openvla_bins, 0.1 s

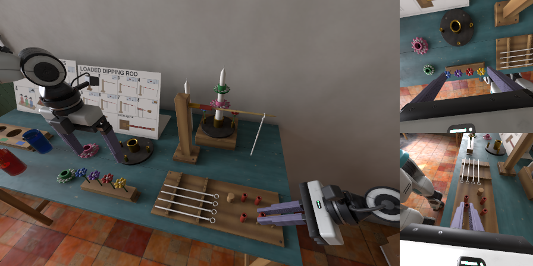R 181 239 471, -69 40 60, 25 -65 72, 15. L -303 62 494, 0 73 68, 98 15 -16, 128. Base. Camera 553, 0 -73 -68

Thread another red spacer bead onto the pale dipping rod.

130 116 121 108 139 145 0 128 128 128 128 128 128 255 128 128 128
